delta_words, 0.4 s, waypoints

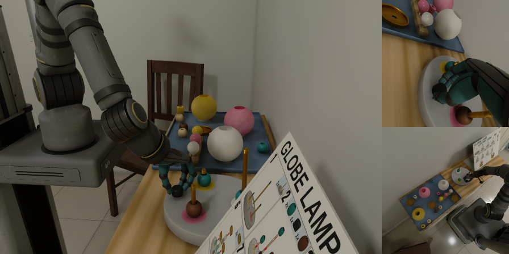R -40 358 531, 0 100 1, 83 0 56, 19, tips 13 22 105, 19 53 105, 4 54 105. Base. Camera 410, -1 38 93, 100 3 0

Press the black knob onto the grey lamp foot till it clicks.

R right 1 down 3 tipaway 0 close 15t502516496i499489496m500495498 B500500500
